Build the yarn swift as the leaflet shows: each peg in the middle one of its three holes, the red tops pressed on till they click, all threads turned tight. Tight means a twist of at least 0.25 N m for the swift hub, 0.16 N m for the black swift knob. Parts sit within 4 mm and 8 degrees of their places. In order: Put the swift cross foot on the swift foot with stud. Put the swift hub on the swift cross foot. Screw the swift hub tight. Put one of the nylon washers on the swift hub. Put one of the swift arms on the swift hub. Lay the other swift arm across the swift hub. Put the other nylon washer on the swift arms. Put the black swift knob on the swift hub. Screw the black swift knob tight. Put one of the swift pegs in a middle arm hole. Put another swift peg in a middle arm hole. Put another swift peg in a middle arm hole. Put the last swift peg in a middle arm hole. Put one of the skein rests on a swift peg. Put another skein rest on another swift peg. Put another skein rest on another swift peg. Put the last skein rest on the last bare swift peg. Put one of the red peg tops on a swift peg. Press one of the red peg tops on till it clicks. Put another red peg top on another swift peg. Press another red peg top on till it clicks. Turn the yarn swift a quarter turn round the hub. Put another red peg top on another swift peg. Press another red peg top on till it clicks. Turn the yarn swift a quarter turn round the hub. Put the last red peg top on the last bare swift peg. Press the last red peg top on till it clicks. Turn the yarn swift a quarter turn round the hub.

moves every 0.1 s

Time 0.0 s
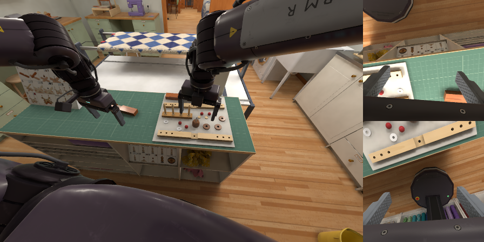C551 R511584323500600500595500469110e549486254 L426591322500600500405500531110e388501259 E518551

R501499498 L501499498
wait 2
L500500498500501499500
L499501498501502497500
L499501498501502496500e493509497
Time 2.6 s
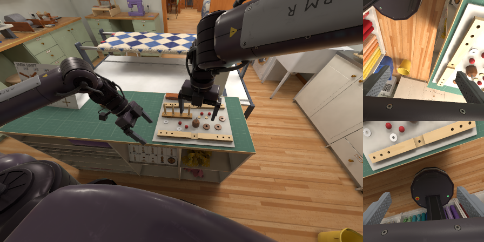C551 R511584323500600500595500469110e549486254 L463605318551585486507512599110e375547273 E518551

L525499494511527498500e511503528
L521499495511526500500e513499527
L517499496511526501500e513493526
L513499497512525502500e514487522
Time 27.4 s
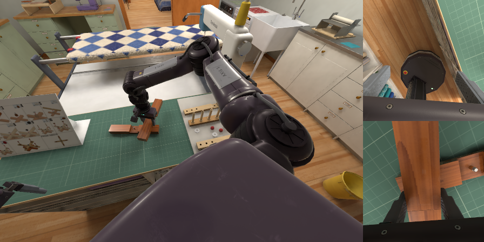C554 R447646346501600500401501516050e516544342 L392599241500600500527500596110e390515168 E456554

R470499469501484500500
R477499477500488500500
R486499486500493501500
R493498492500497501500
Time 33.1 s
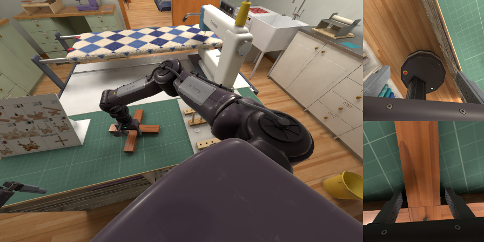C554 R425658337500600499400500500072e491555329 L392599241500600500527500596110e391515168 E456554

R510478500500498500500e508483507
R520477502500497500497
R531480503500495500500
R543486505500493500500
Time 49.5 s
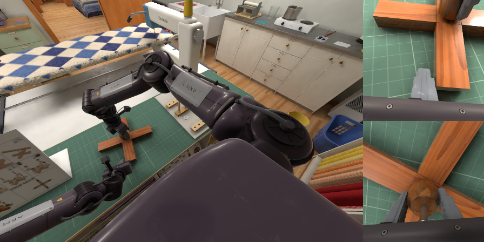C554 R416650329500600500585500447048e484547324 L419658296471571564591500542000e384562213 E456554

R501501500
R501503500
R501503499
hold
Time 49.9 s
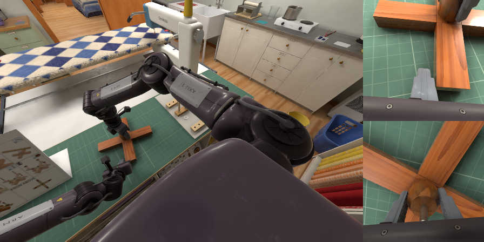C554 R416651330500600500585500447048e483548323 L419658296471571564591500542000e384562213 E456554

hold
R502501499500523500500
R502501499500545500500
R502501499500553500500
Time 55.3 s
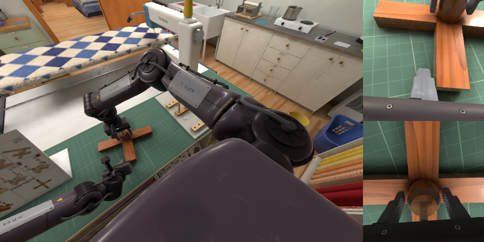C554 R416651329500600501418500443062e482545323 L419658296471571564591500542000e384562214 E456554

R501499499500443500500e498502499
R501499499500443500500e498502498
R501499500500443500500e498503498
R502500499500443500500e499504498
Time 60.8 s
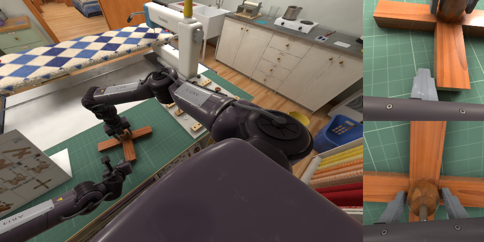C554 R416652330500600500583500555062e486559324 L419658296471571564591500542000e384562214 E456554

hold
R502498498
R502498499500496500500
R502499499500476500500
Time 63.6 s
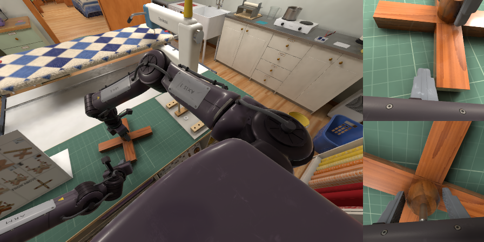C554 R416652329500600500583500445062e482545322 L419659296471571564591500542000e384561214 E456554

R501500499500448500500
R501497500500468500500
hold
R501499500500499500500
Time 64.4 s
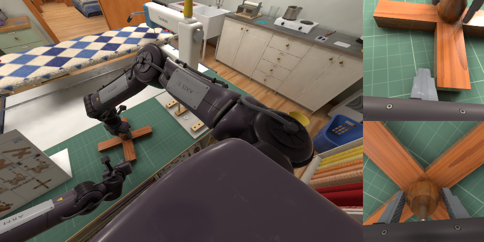C554 R416652329500600500598500481062e481542321 L419658296471571564591500542000e384561214 E456554

hold
hold
R502499500500500500460
R502499500500504500490
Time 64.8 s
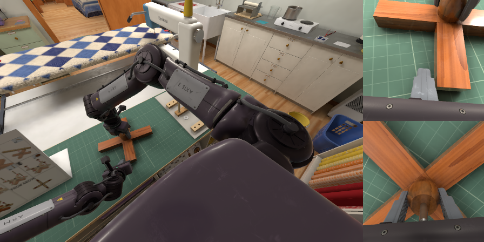C554 R416652329500600500598500480049e481542321 L419658296471571564591500542000e384561214 E456554

R502500500500524501490
R502501500500545501490
R502501500500553500500
R502501500501555500500
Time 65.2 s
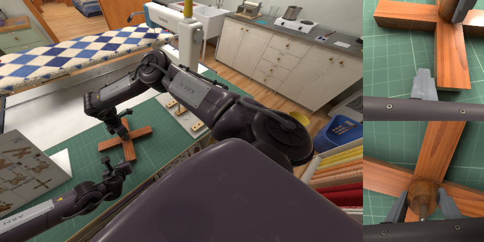C554 R416652329500600500566500425048e482546323 L419658296471571564591500542000e384561214 E456554

R502501500501555501500
R502501499500555501500
R502501499500555500500
R502501499500555500500
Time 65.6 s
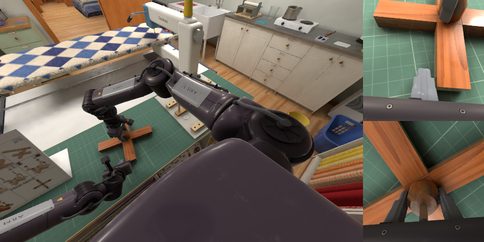C554 R416652329500600500488500401048e484552324 L419658296471571564591500542000e384561214 E456554

R502501499501556500500
R502501499501556500500
R502501499501555500500e499509497
R502501499501555500500e499504497
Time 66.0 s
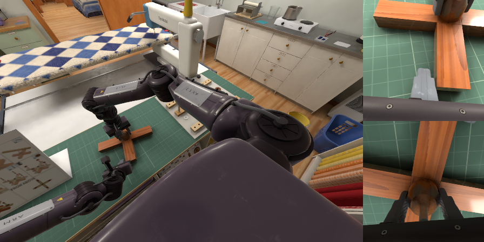C554 R416652330500600500418500443048e486557325 L419658296471571564591500542000e384562214 E456554

R502501499501555500500e498503497
R502501499501555500500e495501496
R502501498500555500500e497500497
R501501498500555500500e496502496
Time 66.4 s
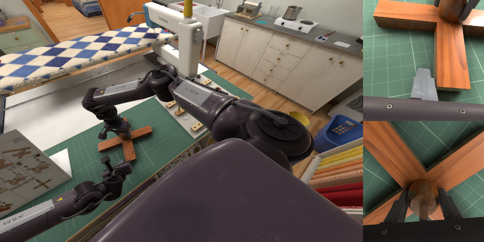C554 R416651330500600501403500523048e486557325 L419658296471571564591500542000e384561214 E456554

R501501498500555500500e496502496
R501501498500555500500e497501496
R501501498500555500500
R501501499500555500500e497503496
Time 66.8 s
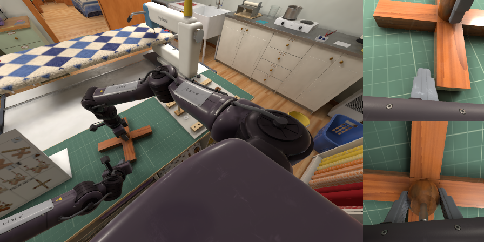C554 R416651330500600500452500588048e485557325 L419658296471571564591500542000e384561214 E456554

R501501499500555500500e497499496
R501501499500555500500e496501496
R501501499501555500500e497502496
R501501499501556500500e496501496
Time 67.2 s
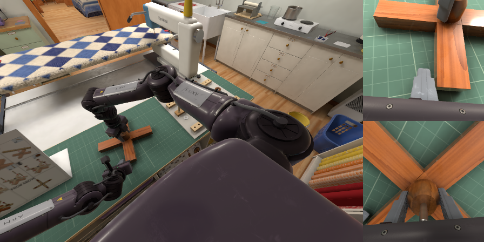C554 R416652330501600500533500594048e485557324 L419658296471571564591500542000e384562214 E456554

R501500499501555501500
R501500499501551501500e499506499
R501499500500532500500
R501499500500511500500
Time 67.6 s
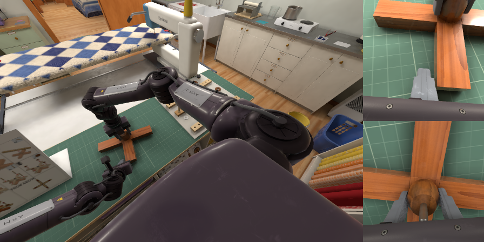C554 R416652329500600500581500559048e486559325 L419658296471571564591500542000e384562214 E456554

hold
R501499499
R501499499501500500514
hold
hold
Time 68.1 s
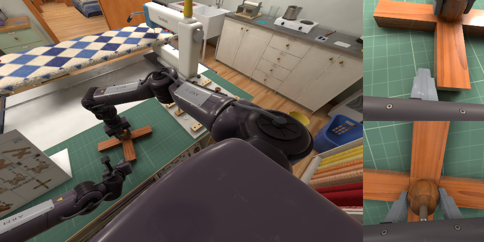C554 R416652329500600500581500559048e486559324 L419658296471571564591500542000e384561214 E456554

hold
hold
R502499499500500500500
R502499499500496500500
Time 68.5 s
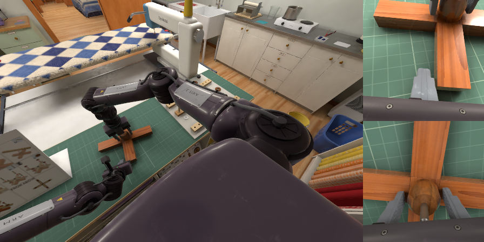C554 R416652329501600500581499559062e486559324 L419658296471571564591500542000e384561214 E456554

R502499500500477500500
R501499500500456500500
R501499499500446500500
R501499499500445500500e494487496
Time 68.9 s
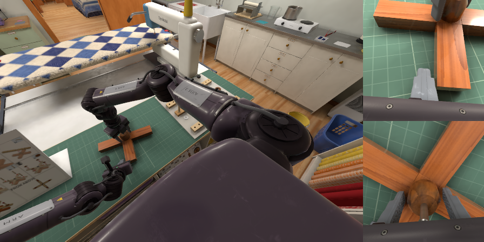C554 R416652329500600501538499593062e485556324 L419658296471571564591500542000e384561214 E456554

R501499499500445500500
R502499499500445500500
R502500500500445500500
R501499500500445500500
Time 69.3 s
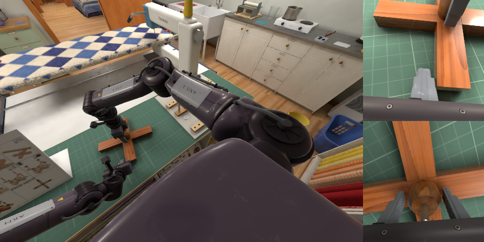C554 R416652329500600501456500590062e484551324 L419659296471571564591500542000e384562214 E456554

R502499500500445500500e494487494
R502499499500445500500e494490495 Le500503499
R501499499501445500500e496497497
R501499499500446500500e497501498
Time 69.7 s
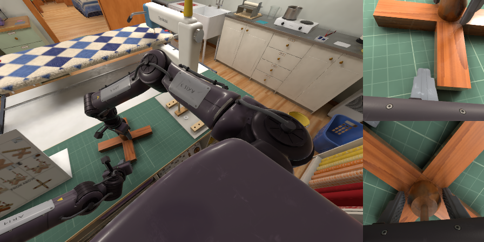C554 R416652329500600501404500527062e482546323 L419658296471571564591500542000e384562214 E456554

R501498500500446500500e498501498
R502500500500445500500e498502498
R502500499500445500500e498502498
R501499500500445500500e497503499
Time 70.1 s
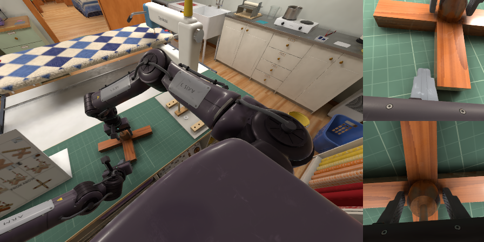C554 R416652329500600500415500447062e482545322 L419658296471571564591500542000e384562214 E456554

R501499500500445500500e498504498
R502499499500445500500e498502499
R502499499500445500500e498502499
R502499500500445500500e498502498
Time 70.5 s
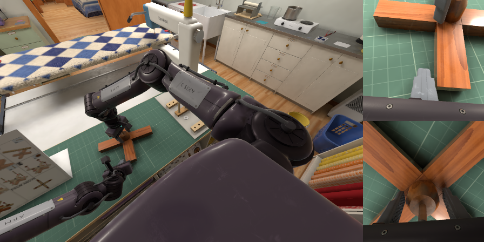C554 R416652329500600500483500401062e482546323 L419659296471571564591500542000e384562214 E456554

R501499500500445500500e497501496
R501499499500445500500e497502497
R501499499500445500500e497504499
R502500500500445500500e498504499
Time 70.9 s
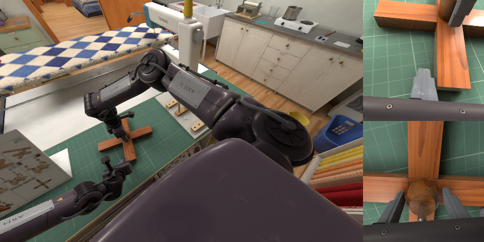C554 R416652329500600500562500422062e482545323 L419658296471571564591500542000e384562214 E456554

R502500500500445500500
R502499499500448500500
R501498499500468500500
hold
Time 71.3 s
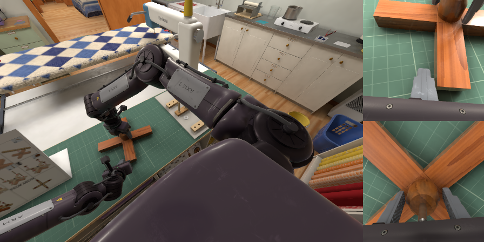C554 R416652329500600500598500480062e481542321 L419658296471571564591500542000e384562214 E456554

R501499500500499500500
hold
R502499500500500500460
R502499499500500500460
R502499499500500500460
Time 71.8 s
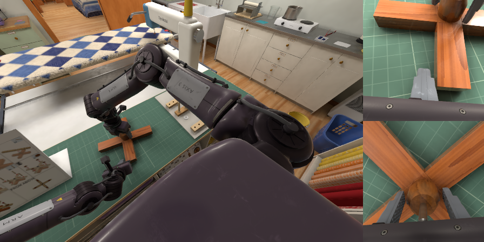C554 R416652329500600500598500481062e481542321 L419658296471571564591500542000e384562214 E456554

hold
hold
R501500500500500500460
R501500500500504500490
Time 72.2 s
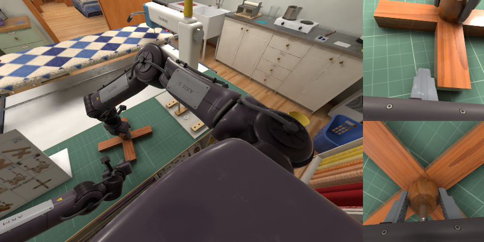C554 R416651329500600500598500481049e481542321 L419658296471571564591500542000e384562214 E456554

R501501500500524500490
R501501500500545500490
R501502500500554500500
R502502500500555500500
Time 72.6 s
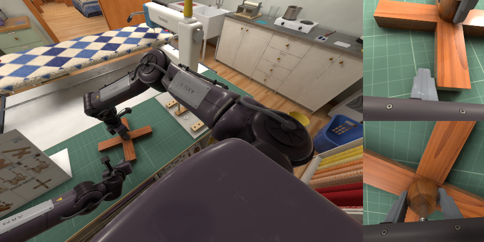C554 R416652330500600500573500432049e482546323 L419658296471571564591500542000e384562214 E456554

R502502500500556501500
R502502499500556501500
R502502499501556500500
R502502499500556500500
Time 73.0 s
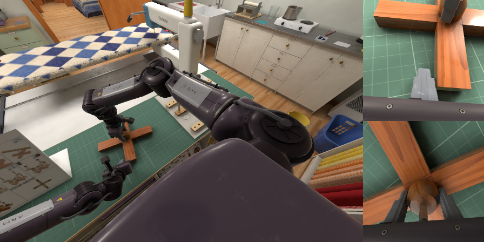C554 R416652330500600500498500400049e484552324 L419658296471571564591500542000e384562214 E456554

R502502499500556500500
R502502498501555500500
R502502498501556500500e501509497
R502502498500556500500e497503496
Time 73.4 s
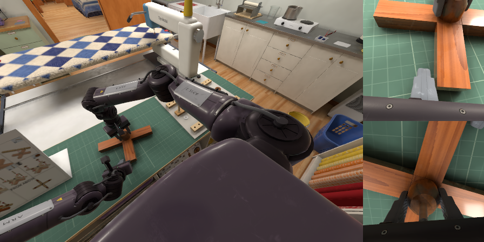C554 R416652330500600501424500435049e485557325 L419658296471571564591500542000e384562214 E456554

R502502498500556500500
R502502498500556500500e498503497
R501502498500556500500e497499496
R501502498500555500500e497501496
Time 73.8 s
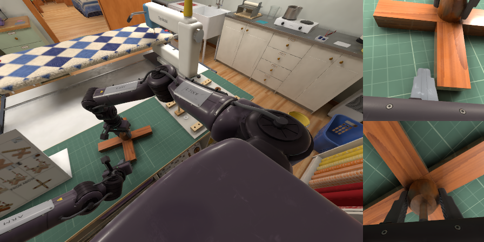C554 R416652330500600501401500513049e485557325 L419658296471571564591500542000e384562214 E456554

R501502498500556501500e496503497
R501502498500556501500e496501497
R500501498500556501500e497501497
R500501498500556501500e498504498
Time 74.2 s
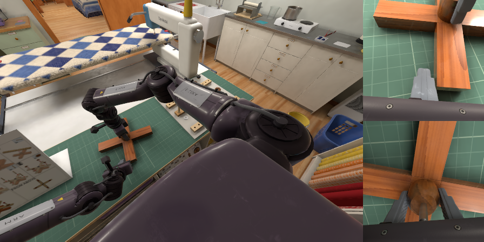C554 R416652330501600501444500583049e485557324 L419659296471571564591500542000e384562214 E456554

R500501498500556501500e498503498
R500501498501555501500e499501498
R500501499501555501500e499503498
R500501499501556501500e499503498
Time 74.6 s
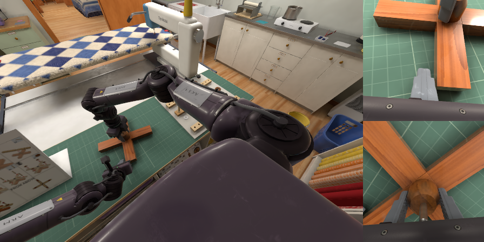C554 R416652330501600500534500594049e485558324 L419658296471571564591500542000e384562214 E456554

R500501499501556501500
R500500499501552501500e498507498
R500500499501532500500
R501500499501512500500
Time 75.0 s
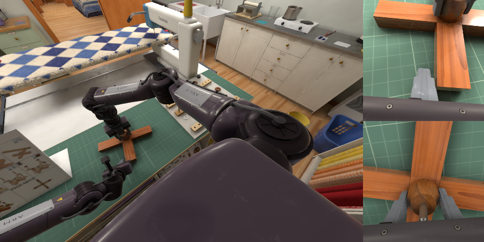C554 R416652329500600500580500560049e486559324 L419658296471571564591500542000e384562214 E456554

hold
hold
R501500499500500500514
hold
hold
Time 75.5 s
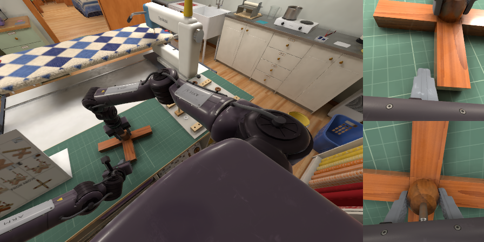C554 R416652329500600500582500558051e486560325 L419658296471571564591500542000e384562214 E456554

hold
R502499500
hold
R502498500500496500500
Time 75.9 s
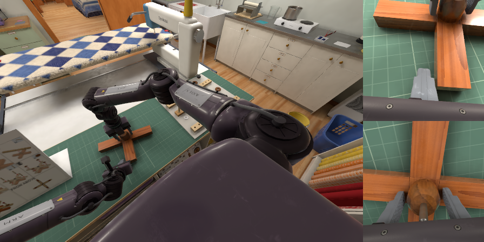C554 R416652329500600500581500558063e486560325 L419658296471571564591500542000e384562214 E456554

R501499499500476500500
R501499499500455500500e491484496
R501499499500446500500
R501498500501445500500
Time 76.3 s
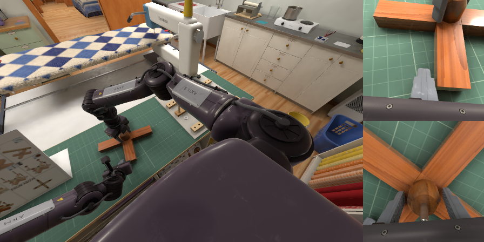C554 R416652329500600500528500596063e485554324 L419658296471571564591500542000e384562214 E456554

R502499499500445500500
R502499500500445500500
R502499500500444500500
R501499499500444500500
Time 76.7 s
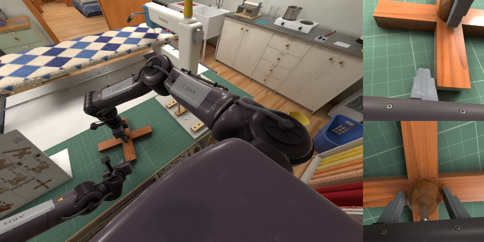C554 R416652330500600500446500584063e483550324 L419659296471571564591500542000e384562214 E456554

R501499499500444500500
R502499499501445500500e496494496
R502499500501445500500e497498498
R501500500500444500500e497501497
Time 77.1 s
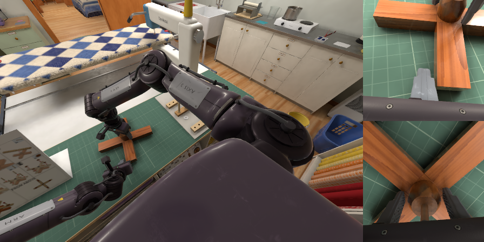C554 R416652329500600501401500515063e482546323 L419659296471571564591500542000e384562214 E456554

R501500500500444499500e496504497
R501498499500445500500e498501498
R502499499500445500500e499502499
R502499500500444500500e499503497
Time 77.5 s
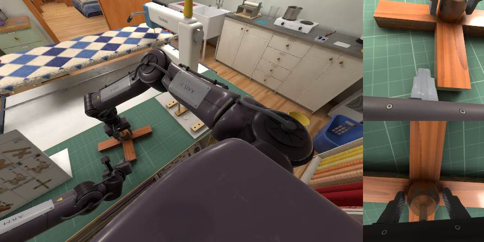C554 R416652329500600501423500436063e482545323 L419658296471571564591500542000e384562214 E456554

R502500499500444500500e498503499
R501499500500445500500e498502497
R501499499500445500500e498503498
R501499499500444500500e498503498
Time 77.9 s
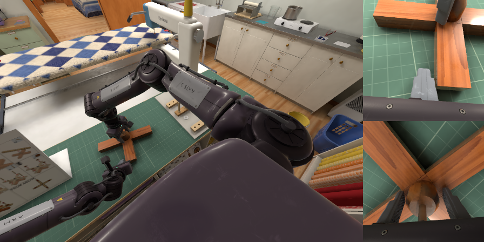C554 R416652329500600500497500400063e482545323 L419658296471571564591500542000e384562214 E456554

R501499500500444500500e497502498
R502500500500444500500e497501498
R502499499500444500500e498502498
R501499499500448500500e497503498
